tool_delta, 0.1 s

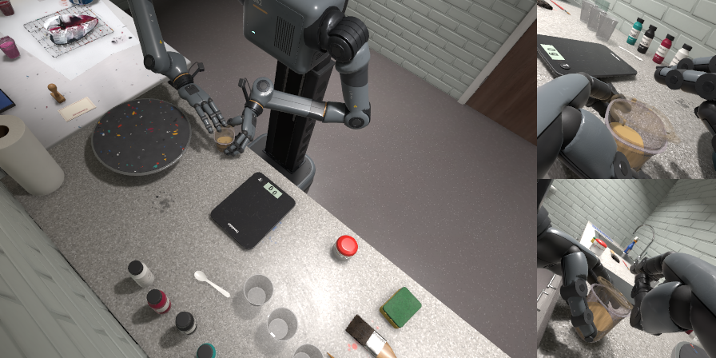R -112 853 720, 33 84 -43, 51 -54 -67, 25, tips 28 83 88, 31 122 115, 6 128 119, -20 125 113. L -66 894 681, -80 48 -36, -39 3 92, 73, tips 17 -4 123, 28 -95 125, 6 -91 125, -13 -40 66. Camera 928, 8 85 52, 100 -9 0

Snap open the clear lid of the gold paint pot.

R500496497500500500501t500500500i500501500r500500500 L499501499502501493501t500501500i500503500m500500500r500500500
